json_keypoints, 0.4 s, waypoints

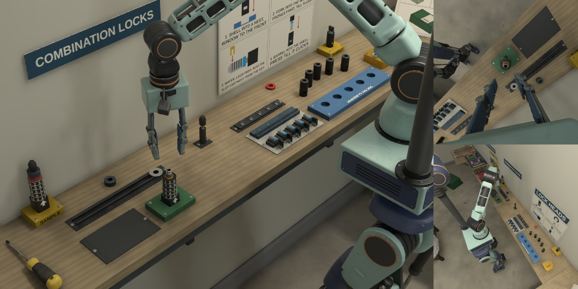R 399 418 153, 1 -1 -100, 46 89 0, 48. Base. Camera -614 1270 1154, 57 -56 -60, -71 -71 0
{"arm": {"points": [398.3, 418.6, 273.2, 383.3, 387.4, 153.3, 414.9, 448.2, 153.1]}, "base": [0.0, 0.0, 0.000]}

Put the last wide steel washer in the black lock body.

{"arm": {"points": [449.4, 400.8, 257.9, 421.8, 379.6, 138.1, 476.7, 420.4, 137.7]}}
